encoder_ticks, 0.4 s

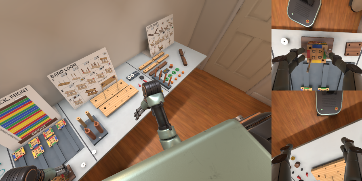R joints -1 -6 116 -6 -115 -93, 393 -216 135, 0 0 -100, 0 100 0, 126, tips 0 -75 146, 12 74 147, -12 74 147. L joints -29 30 121 26 -89 -53, 271 331 56, 0 0 -100, -37 93 0, 64, tips 0 41 146, 12 -40 147, -12 -39 147. Torso joints 887. Base. Camera 120 -27 787, 56 -23 -80, -38 -92 0
2036,1983,3370,1976,739,992,126,0,-75,146,12,74,147,-12,74,147,1720,2392,3424,2347,1041,1443,64,0,41,146,12,-40,147,-12,-39,147,887,0,0,2048

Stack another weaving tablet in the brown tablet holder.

2036,1983,3370,1977,739,993,126,0,-75,146,12,74,147,-12,74,147,1858,2425,3344,2409,985,1418,64,0,41,146,12,-40,147,-12,-40,147,887,0,0,2048
